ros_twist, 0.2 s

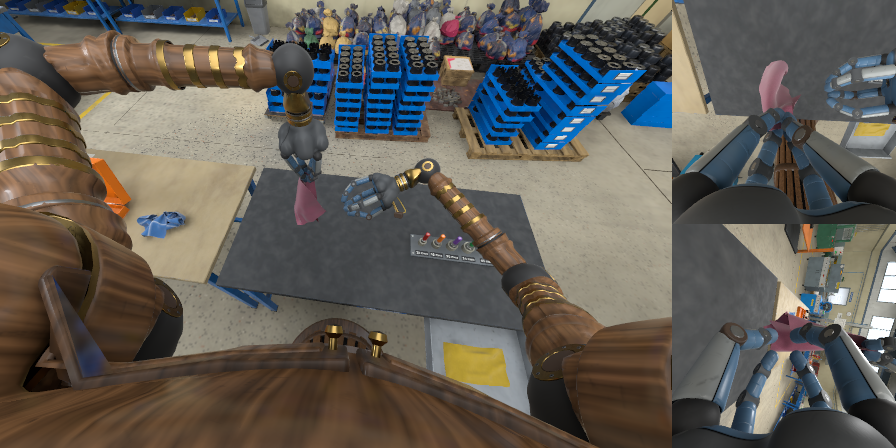R 565 33 1085, -35 85 -38, 53 52 67, 32, tips 0 -26 179, 26 0 179, 0 26 179, -26 0 179. L 556 162 1238, 0 0 -100, 75 -66 0, 0, tips 0 6 182, 13 1 184, 0 -11 184, -12 -4 181. Base. Camera 104 10 1742, 50 8 -86, 15 -99 0

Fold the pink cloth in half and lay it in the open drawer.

right_twist: {linear: {x: 0.024, y: 0.108, z: 0.023}, angular: {x: -0.11, y: 0.01, z: 0.53}}
right_gripper: {position: 0.033}
right_thumb: {thumb_x: 0.000, thumb_y: 0.000, thumb_z: 0.000}
right_index: {index_x: 0.000, index_y: 0.000, index_z: 0.000}
right_middle: {middle_x: 0.000, middle_y: 0.000, middle_z: 0.000}
right_ring: {ring_x: 0.000, ring_y: 0.000, ring_z: 0.000}
left_twist: {linear: {x: 0.000, y: 0.000, z: 0.000}, angular: {x: 0.00, y: 0.00, z: 0.00}}
left_gripper: {position: 0.000}
left_thumb: {thumb_x: 0.000, thumb_y: 0.000, thumb_z: 0.000}
left_index: {index_x: 0.000, index_y: 0.000, index_z: 0.000}
left_middle: {middle_x: 0.000, middle_y: 0.000, middle_z: 0.000}
left_ring: {ring_x: 0.000, ring_y: 0.000, ring_z: 0.000}
cmd_vel: {linear: {x: 0.000, y: 0.000}, angular: {z: 0.00}}
